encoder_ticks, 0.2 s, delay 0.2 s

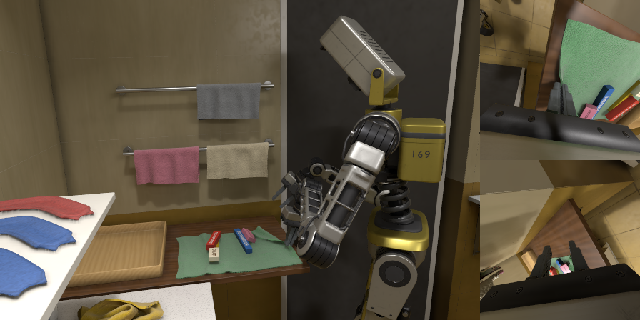R joints -6 5 -23 129 -8 -77 -75, 413 -110 94, 69 11 -71, -70 -11 -70, 34. L joints 21 28 -66 125 11 -104 17, 309 90 28, 33 7 -94, 75 59 31, 2. Torso joints 488. Base. Camera -9 1129 571, 42 -88 -23, -91 -42 -3
1974,2110,1784,3511,1952,1170,1189,34,2292,2364,1296,3474,2179,865,2236,2,488,0,0,2048

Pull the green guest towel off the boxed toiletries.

1974,2111,1784,3511,1952,1170,1189,34,2290,2364,1296,3477,2178,864,2237,17,488,0,0,2048
